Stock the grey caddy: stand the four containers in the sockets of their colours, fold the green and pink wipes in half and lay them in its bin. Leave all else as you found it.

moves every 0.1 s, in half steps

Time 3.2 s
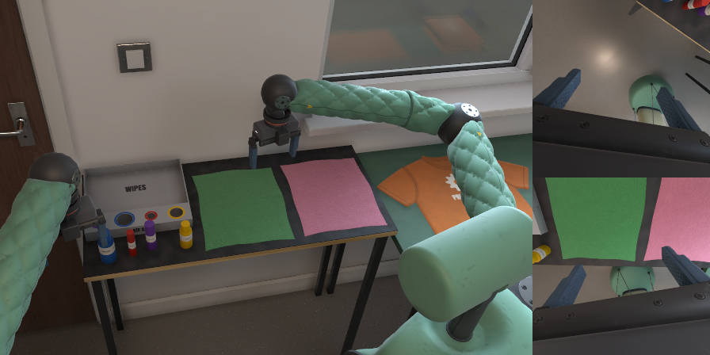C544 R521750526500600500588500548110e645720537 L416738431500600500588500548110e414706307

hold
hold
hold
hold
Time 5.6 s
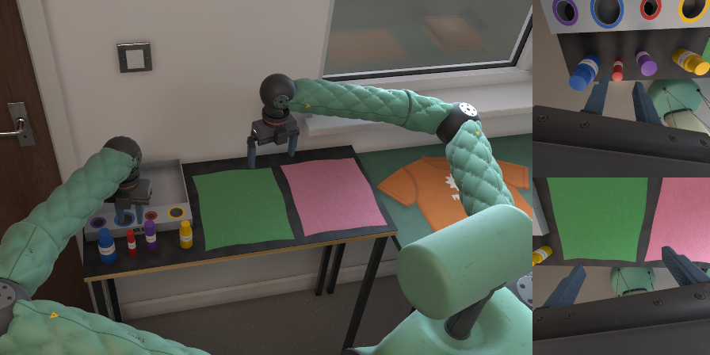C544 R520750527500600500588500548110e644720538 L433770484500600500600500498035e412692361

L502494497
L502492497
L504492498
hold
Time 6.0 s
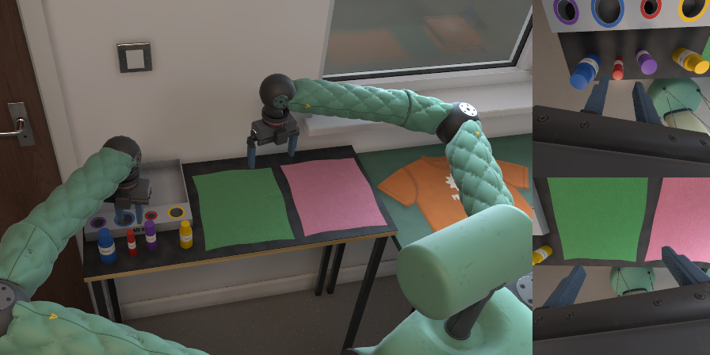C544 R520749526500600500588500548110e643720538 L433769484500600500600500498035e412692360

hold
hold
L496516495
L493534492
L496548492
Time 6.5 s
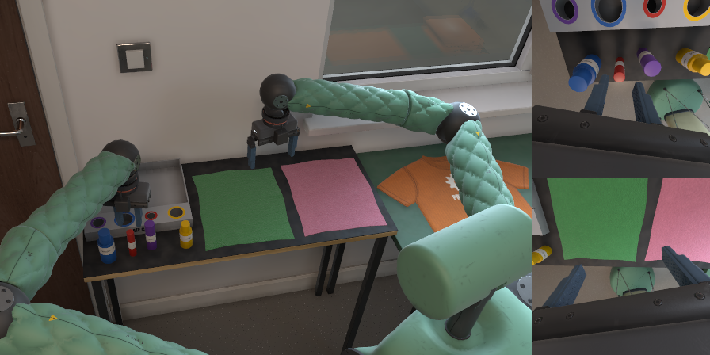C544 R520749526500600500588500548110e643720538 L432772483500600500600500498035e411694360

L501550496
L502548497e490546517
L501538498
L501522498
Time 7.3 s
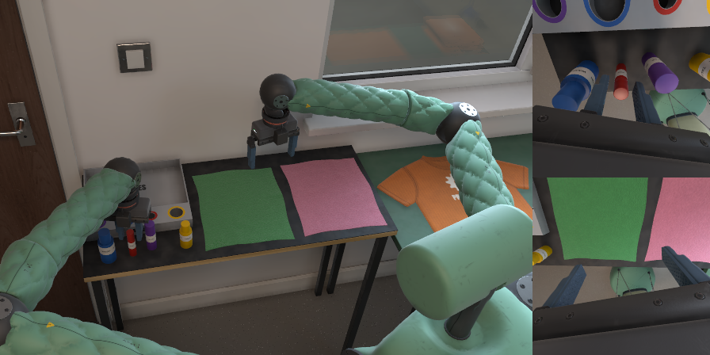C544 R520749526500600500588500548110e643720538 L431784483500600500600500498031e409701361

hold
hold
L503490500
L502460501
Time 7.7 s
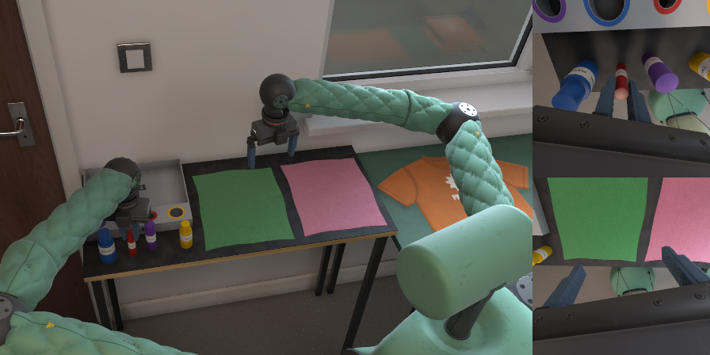C544 R520750526500600500588500548110e643720538 L431784483500600500600500498018e409701360

L506428509500500500490
L516424539e514472548
L527446572e523470587
L532470598e529480616
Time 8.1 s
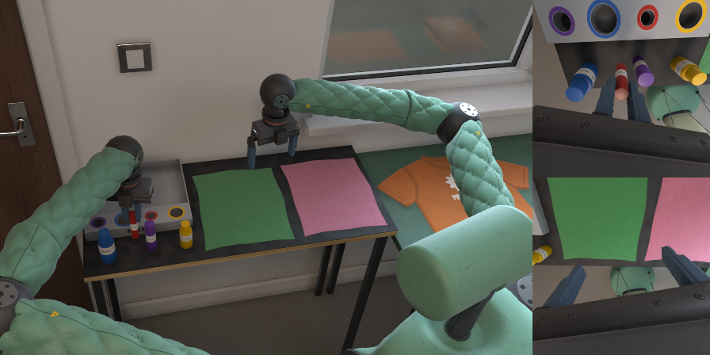C544 R520749526500600500588500548110e644720538 L434771491500600500600500498018e412695367

L534492606e533492621
L528510587e529504603
L520516557e520512574
L511510525
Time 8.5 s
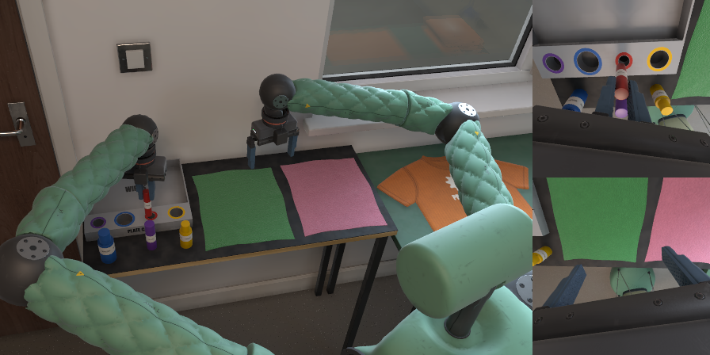C544 R520750527500600500588500548110e643720538 L439773509500600499600500498017e417694385

hold
hold
hold
hold
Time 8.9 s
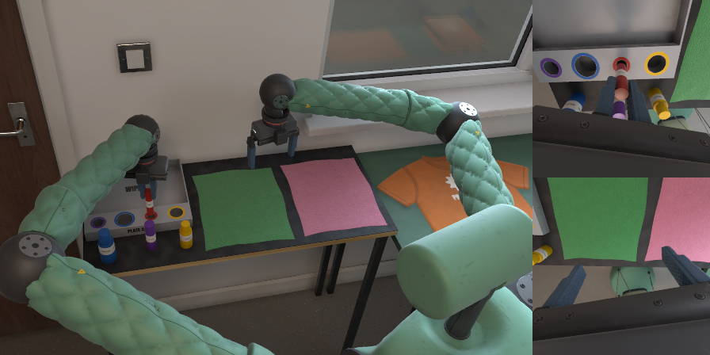C544 R520749526500600500588500548110e643719538 L439773510500600500600500498017e417694387

hold
hold
hold
L501504498
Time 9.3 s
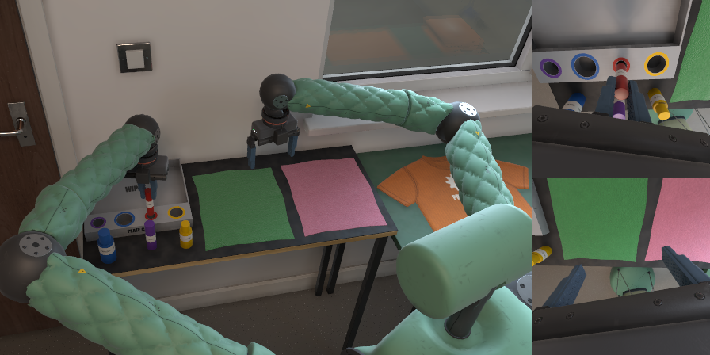C544 R520750526500600500588500548110e643719538 L439773510500600500600500498017e417694387

L501514498
L504522498
L504528498
L503532500
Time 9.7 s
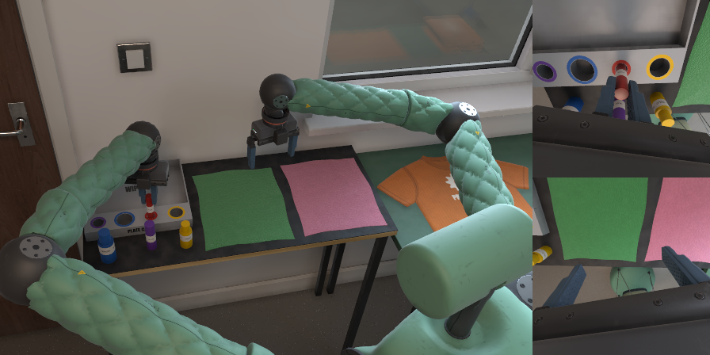C544 R520750526500600500588500548110e643719538 L439779510500600500600500498017e417697387

L501530498e503518522
L503518500
L504504498
hold
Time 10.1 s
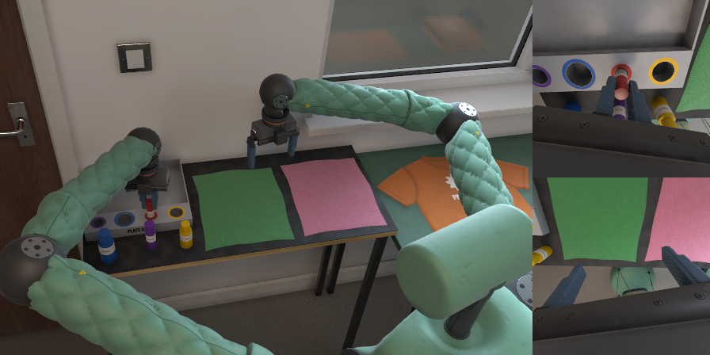C544 R520750526500600500588500548110e643720538 L439783510500600500600500498017e417698388

hold
L501496498500500500517
R503498500
hold
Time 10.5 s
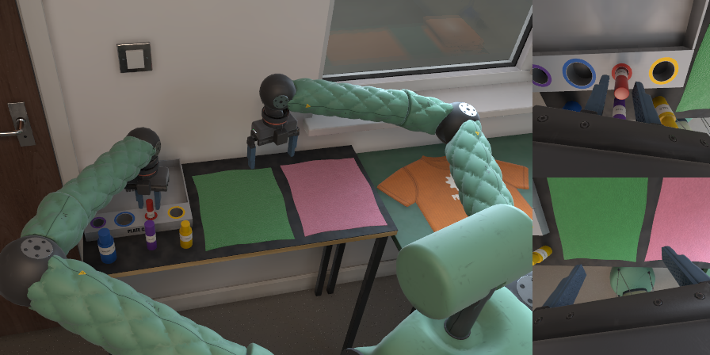C544 R520750526500600500588500548110e643720538 L439783510500600500600500498034e417698388

hold
L503492500
L503468500
L502440497
L505426479500500500503e503478490
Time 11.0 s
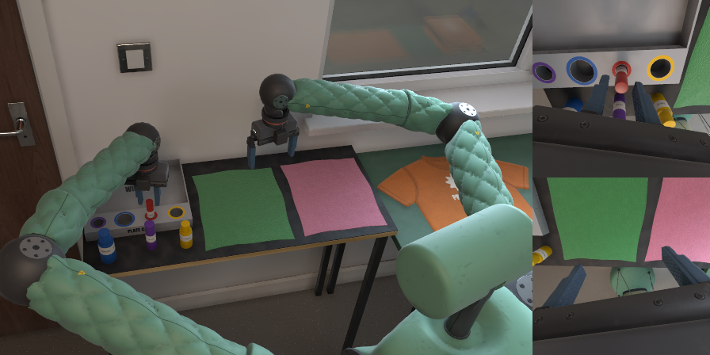C544 R520750526500600500588500548110e643720538 L439777510500600500600500498034e417696387

L511430458500500500506e497478473
L512458432e489490455
L514488416500498500504e483504443
L512504422
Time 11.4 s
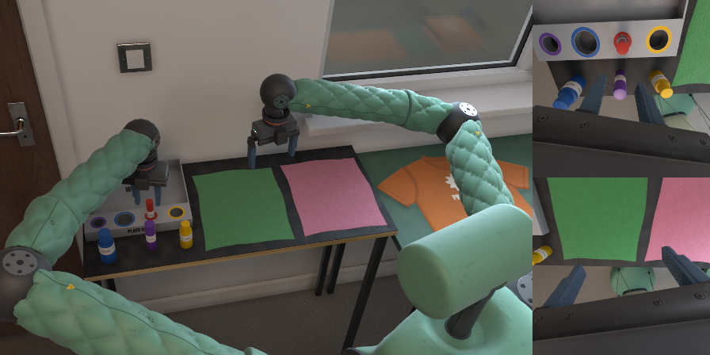C544 R520750526500600500588500548110e643720538 L441769497500600500600500499042e414692374

L511504441
L508500469499500502500
hold
hold
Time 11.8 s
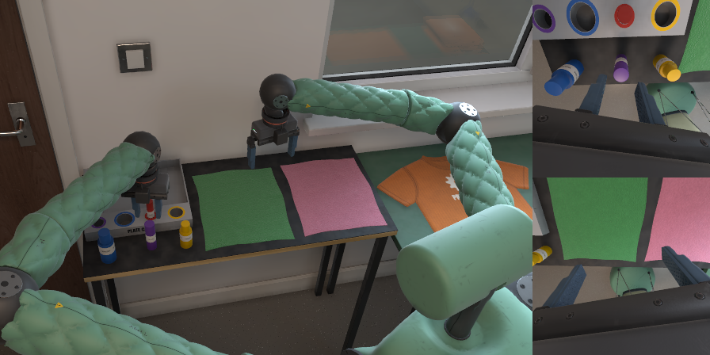C544 R520750526500600500588500548110e644720538 L443770489500600500600500499042e412693368

hold
L501526498
L501554496e498524523
L501564498e496528522
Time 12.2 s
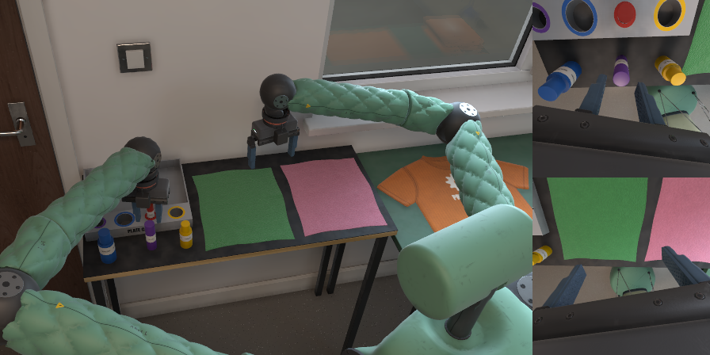C544 R520750526500600500588500548110e643720538 L443776489500600500600500499042e412696368

L503554500e498524523
L503532500e499518519
L502510497500500500500e501510516
hold
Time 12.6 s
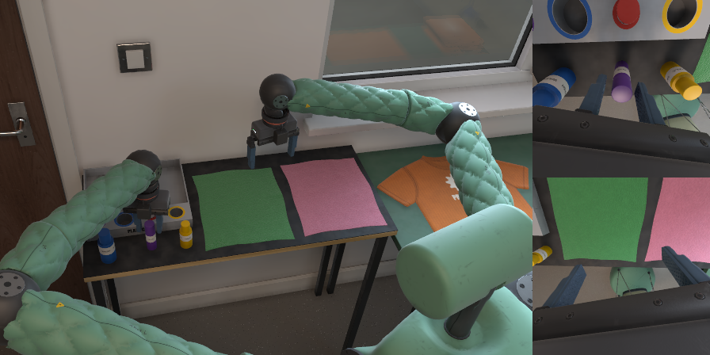C544 R520750526500600500588500548110e643720538 L442784489500600500600500499042e411698369

L503496500500500500476
hold
hold
hold
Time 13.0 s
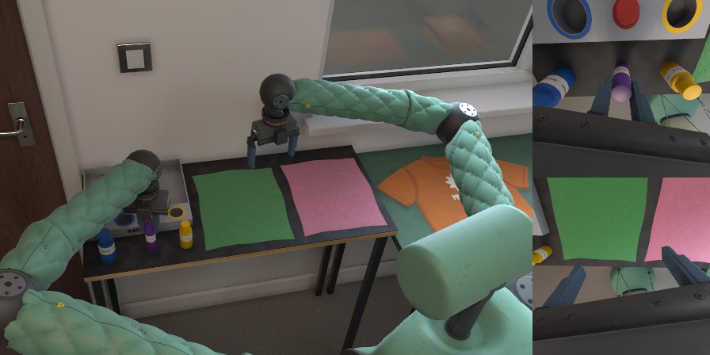C544 R520750526500600500588500548110e643720538 L442784489500600500600500499025e412698370

L501490498
L501460498
L494430501
L466424512500500500490e505484506
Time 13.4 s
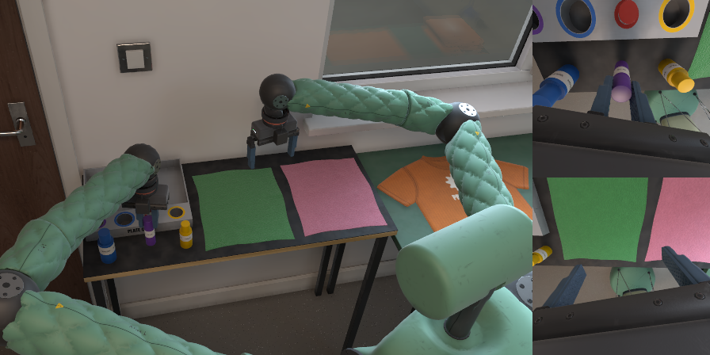C544 R520750526500600500588500548110e643720538 L442777489500600500600500499025e412697368

L433440523e507486515
L409470530e504502525
L396490533e502516531
L394498534e503518540
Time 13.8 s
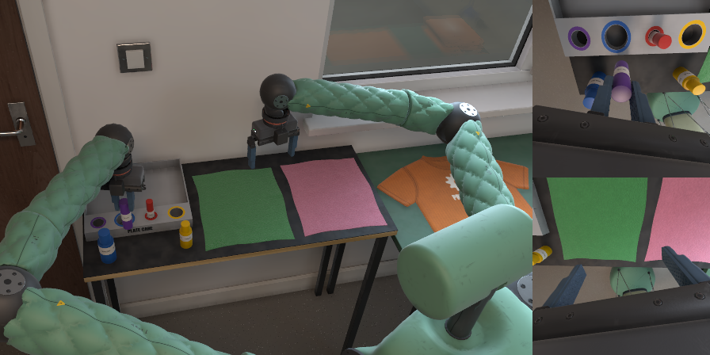C544 R520750526500600500588500548110e643720538 L427769494501600499600499499024e412696370

L399500533e505518544
L421506526e505518544
L447514518e504520538
L472510507
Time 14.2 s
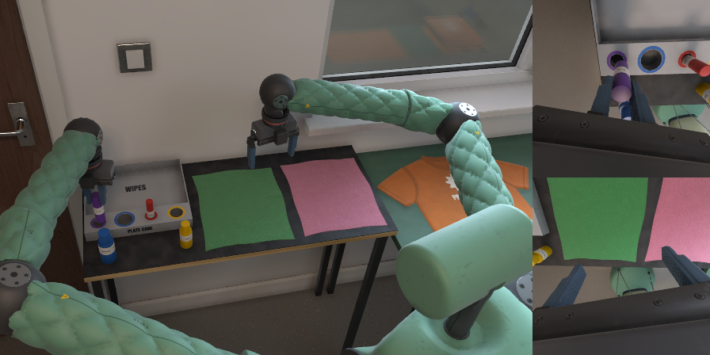C544 R520750526500600500588500548110e644720538 L407771500501600499600499499024e413698375

L492502501
hold
hold
hold
hold
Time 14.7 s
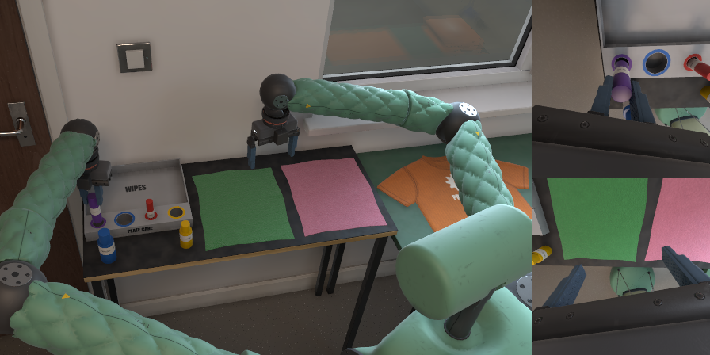C544 R520750526500600500588500548110e644720538 L405772501500600500600500499024e413699375

L504496501
hold
hold
hold
L503506500
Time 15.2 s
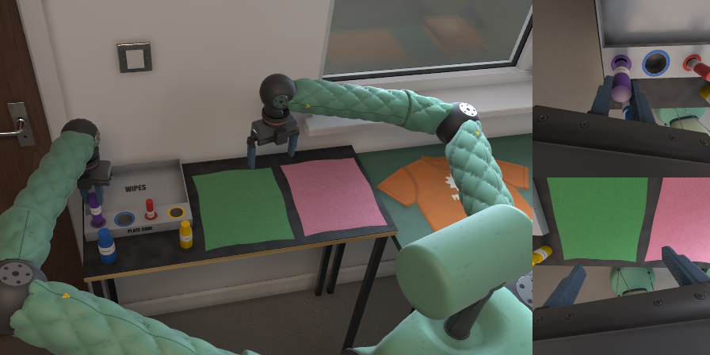C544 R520750526500600500588500548110e644720538 L405772501500600500600500499024e413699375

L503514500
L502524497
L502526497
L502530497
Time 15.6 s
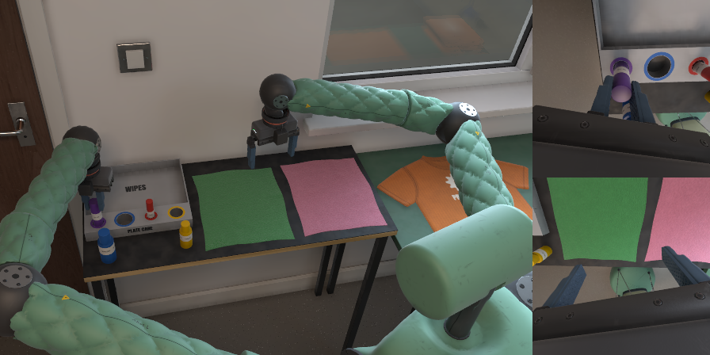C544 R520750526500600500588500548110e644720538 L405778501500600500600500499024e412701375

L503530500e502516524
L503520500
hold
hold
hold
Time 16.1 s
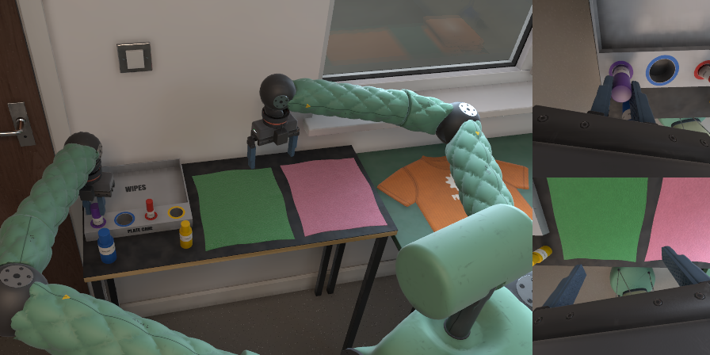C544 R520750526500600500588500548110e644720538 L405782501500600500600500499024e412702376

hold
L501496498500500500518
hold
hold
hold
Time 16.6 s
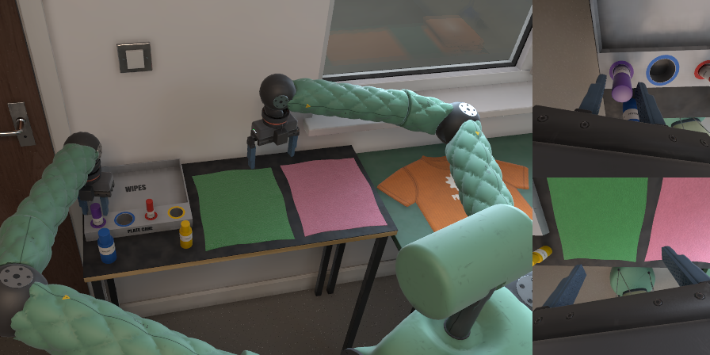C544 R520750526500600500588500548110e644720538 L405782501500600500600500499042e412702376

L503492500
L503464500
L506434495
L517428470e502478484
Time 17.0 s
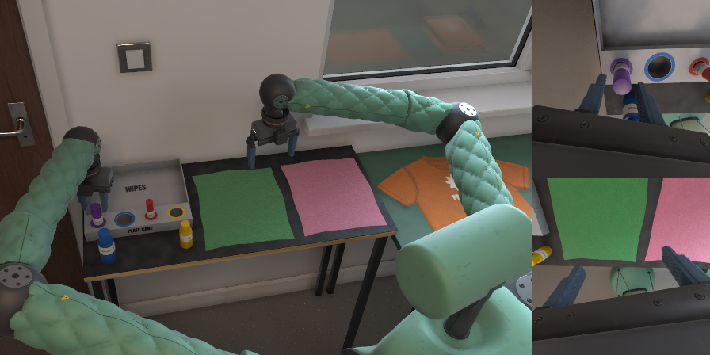C544 R520750526500600500588500548110e644720538 L405776501500600500600500499042e412700375

L529442444e495484459
L538468421e489496440
L542492412500500500503e487508436
L539504420e490510443
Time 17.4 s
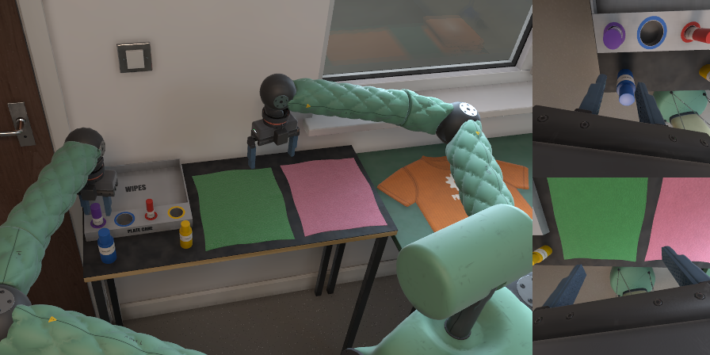C544 R520749526500600500588500548110e643720538 L411769489500600500600500499042e410698360

L532504439
L519500467
L508498489
hold
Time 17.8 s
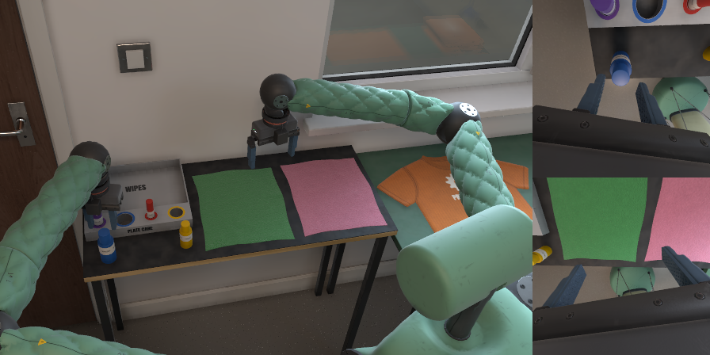C544 R520750526500600500588500548110e644720538 L416770478500600500600500499045e409699352

hold
hold
hold
hold
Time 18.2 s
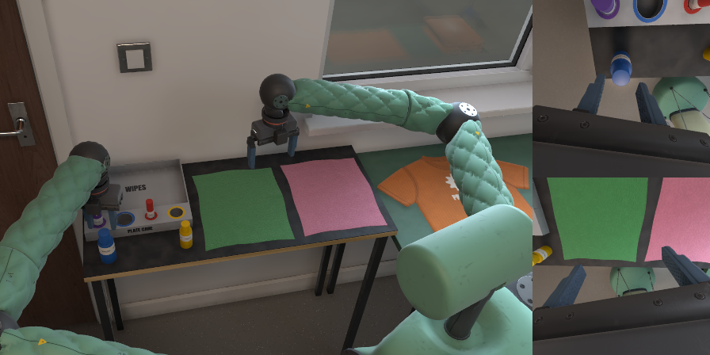C544 R520750526500600500588500548110e643720538 L416770478500600500600500499045e409699352

hold
L503520500
L503542500
L503552500
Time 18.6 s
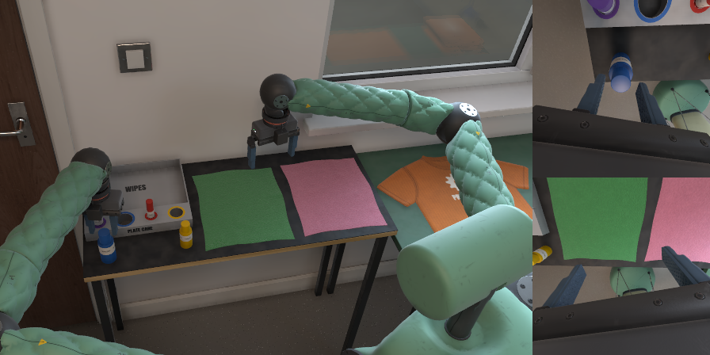C544 R520750526500600500588500548110e644720538 L416776478500600500600500499045e409701353

L503542500e499512522
L504524498
L504504498
hold
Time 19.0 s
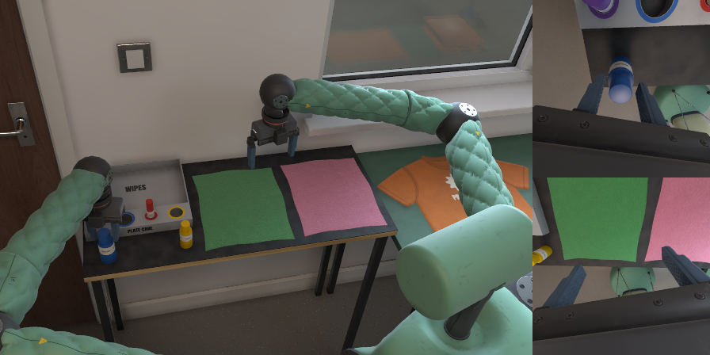C544 R520750526500600500588500548110e644720538 L416781478500600500600500499045e408702353

L503496500500500500475
L503498500
hold
hold
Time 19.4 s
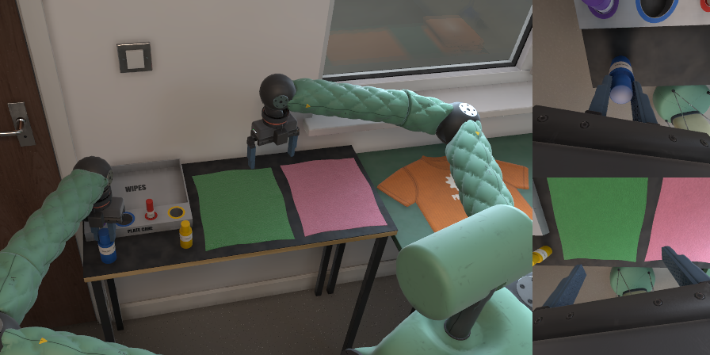C544 R520750526500600500588500548110e644720538 L416781478500600500600500499028e408702353

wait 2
L503490500
L503460500500500500490
L504430508
L512424538e512472551
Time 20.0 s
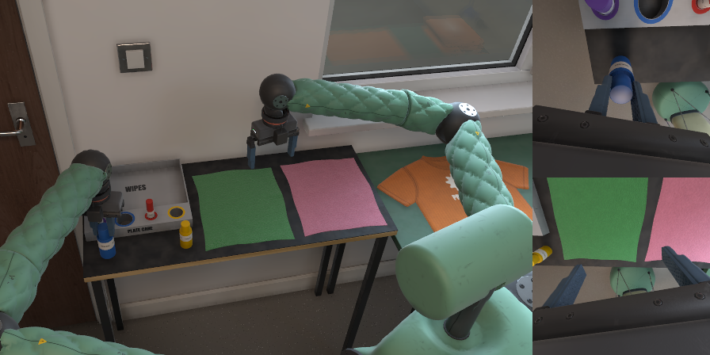C544 R520750526500600500588500548110e644720538 L416774479500600500600500499028e409701353

L520440574e518470590
L527468599e524476617
L527492605e526490621
L522508585e523502601
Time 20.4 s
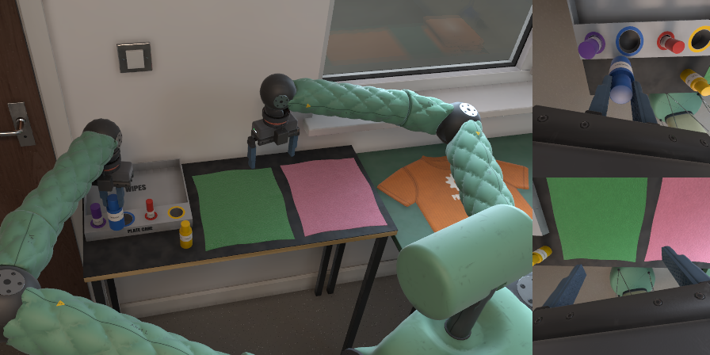C544 R520750527500600500588500548110e644720538 L421767498500600499600500499028e413695372

L515516558e517510575
L508508526
L505500506
hold
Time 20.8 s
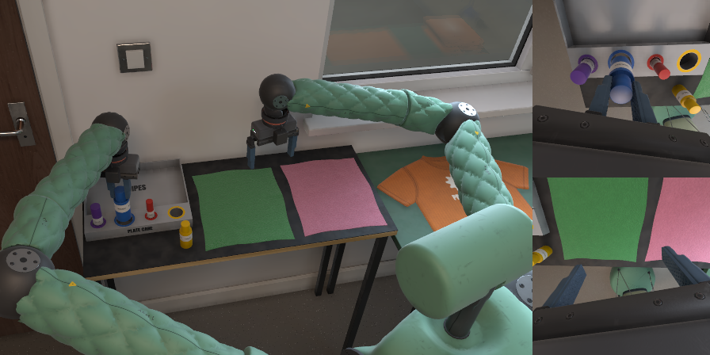C544 R520750526500600500588500548110e643720538 L422770506500600500600500499028e415695379

hold
L502506501
L502516501
L503524500
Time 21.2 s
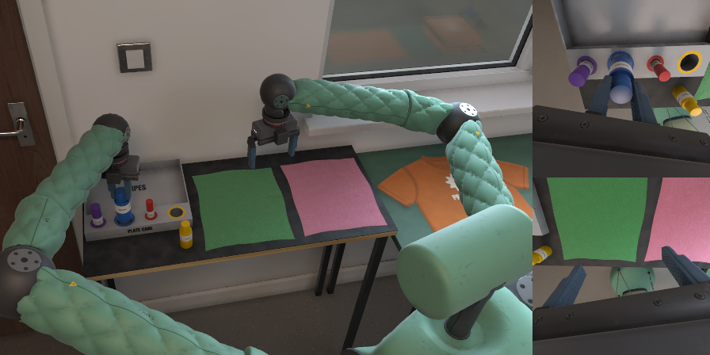C544 R520750527500600500588500548110e644720538 L422772506500600500600500499028e415696380

L503526500
L503530500
L503532500e502518524
L501520498
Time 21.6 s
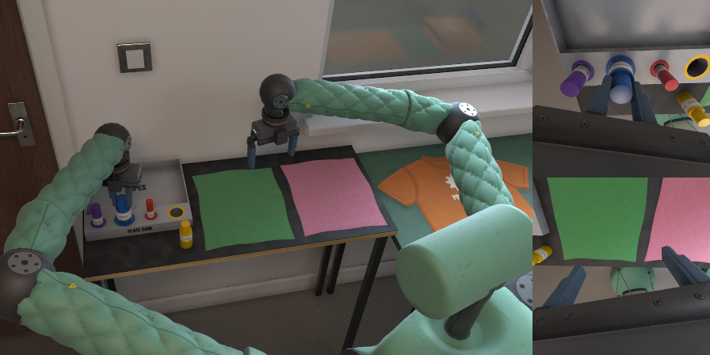C544 R520750526500600500588500548110e643720538 L422779506500600500600500499028e414699381

hold
L504496498
hold
L503498500500500500517
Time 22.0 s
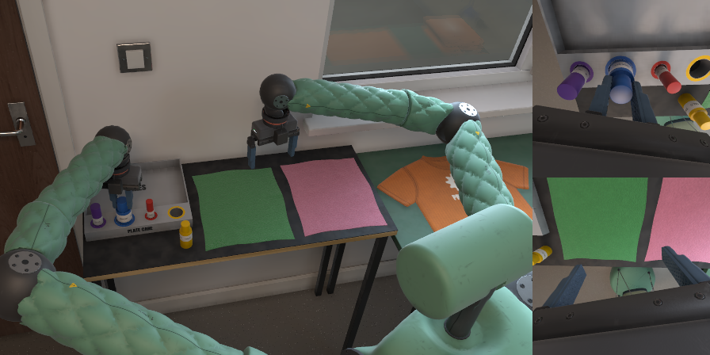C544 R520750526500600500588500548110e643720538 L422780506500600500600500499028e414699381

hold
hold
hold
L502490497
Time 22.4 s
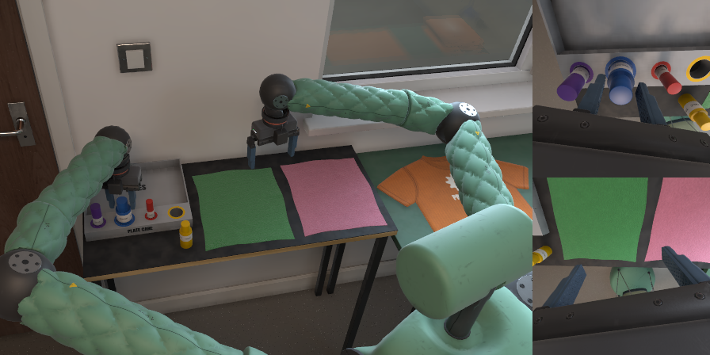C544 R520750526500600500588500548110e643720538 L422780506500600500600500499045e414699381

L504466498
L510442497
L535440489e508478506
L564454480500500500497e508478506
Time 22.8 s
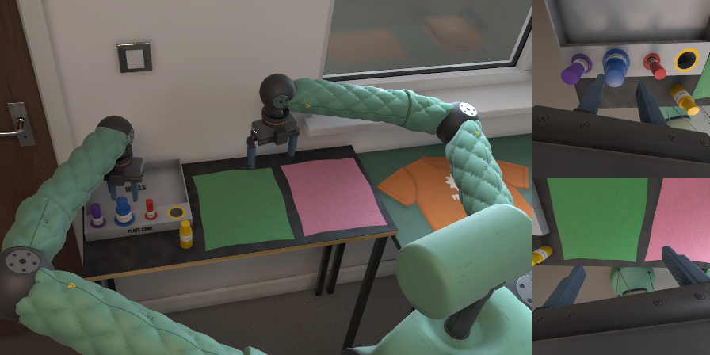C544 R520750526500600500588500548110e644720538 L427770505500600500600500499045e415696379

L586474474e506484505
L596494471e504494508
L597502472500500500500e505496514
L597502472e505496516
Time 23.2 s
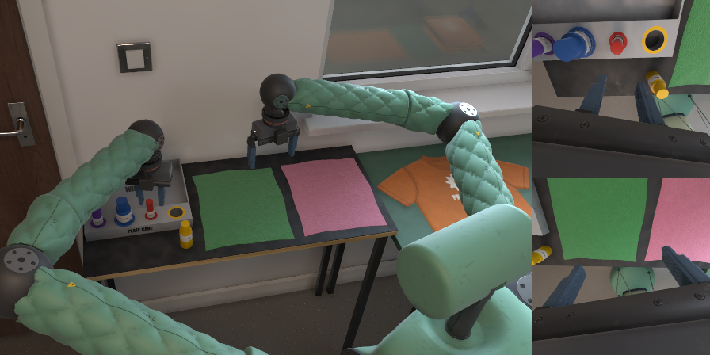C544 R520750526500600500588500548110e643720538 L446769499500600500600500499042e415692377

L598502471e507496520
L590500472e509494522
L577500477500500500497
L556498484500500500497
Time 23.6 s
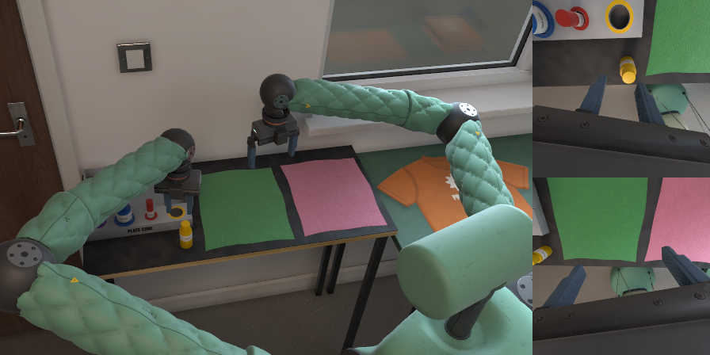C544 R520750526500600500588500548110e643720538 L463770494499600501600501499042e416689378

L532498491
L511498495
hold
hold
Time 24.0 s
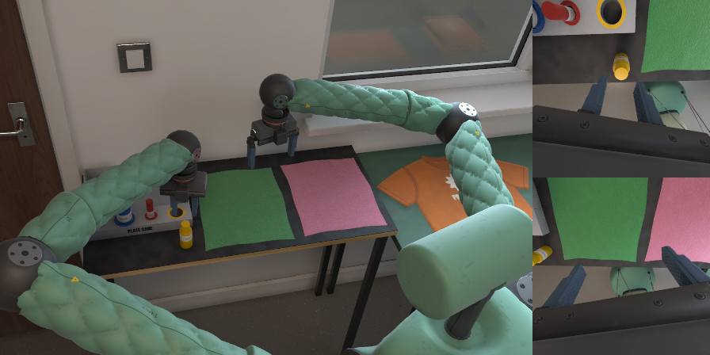C544 R520750526500600500588500548110e643720538 L465770493500600500600500499039e417689379

hold
hold
L503518500
L503538500
L501550498e499524524
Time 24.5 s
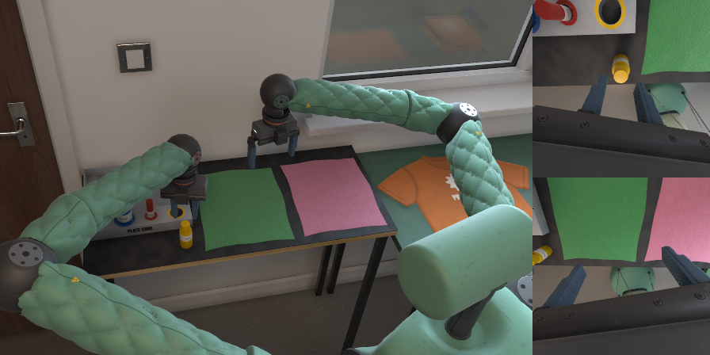C544 R520749526500600500588500548110e643720538 L466773493500600500600500499039e416691380

L501550498e499524524
L504546498e499524524
L504538498500500500500e499524522
L503522500
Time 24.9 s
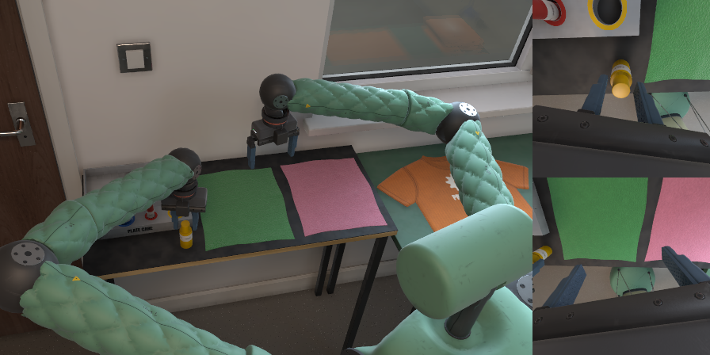C544 R520750526500600500588500548110e643720538 L466785493500600500600500499039e416694382

hold
hold
L504494498500500500477
hold
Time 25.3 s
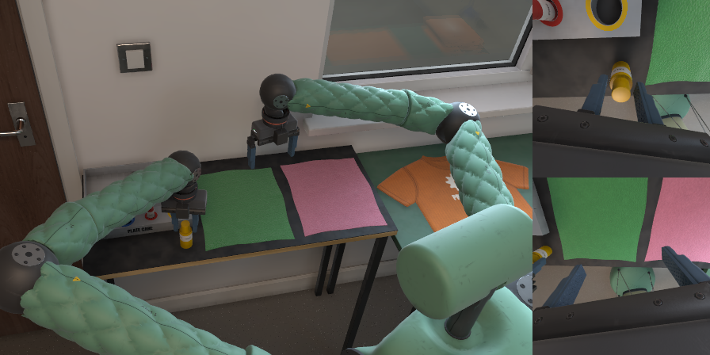C544 R520750526500600500588500548110e643720538 L466786493500600500600500499039e416695382

L501496498
hold
L503492500
L503466500
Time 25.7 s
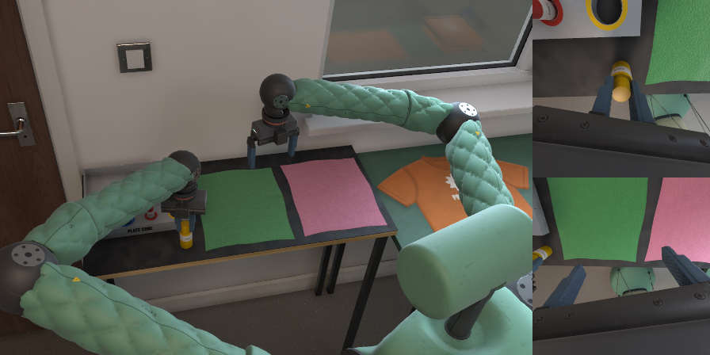C544 R520750526500600500588500548110e643720538 L465786493500600500600500499022e415695382

L501438506500500500490
L491428528e513478522
L478438553e521480545
L470462578e524494565
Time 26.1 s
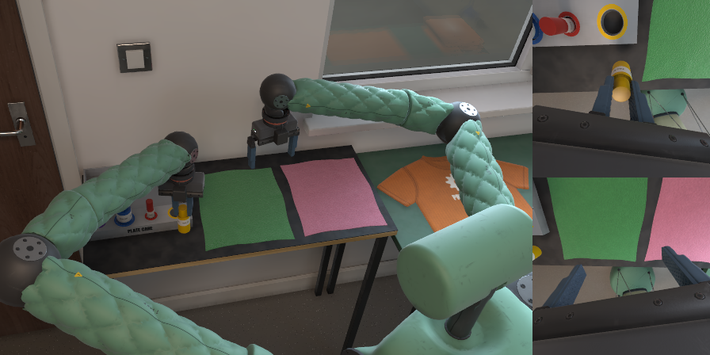C544 R520749526500600500588500548110e643719538 L463773499500600500600500499022e418690384

L466488587e524512575
L472508571e521520570
L482516544
L493512520
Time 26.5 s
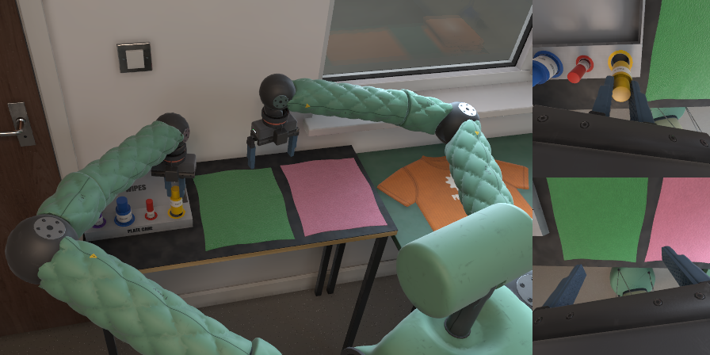C544 R520750527500600500588500548110e643719538 L457774514501600499600499499022e421692394

hold
hold
hold
L500506500
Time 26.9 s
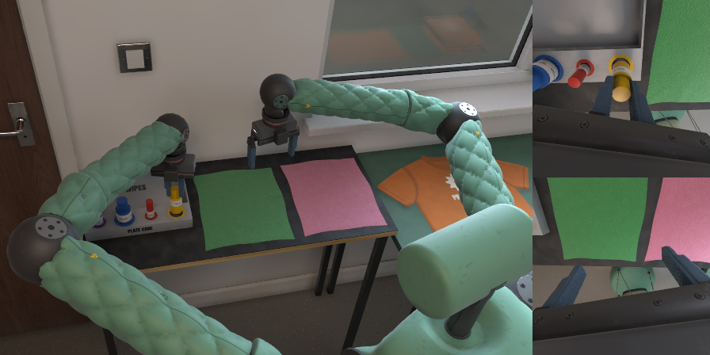C544 R520749526500600500588500548110e643719538 L457775514500600500600500499022e421692395

L500516500
L501524498
L501526498
L503530500e503520522
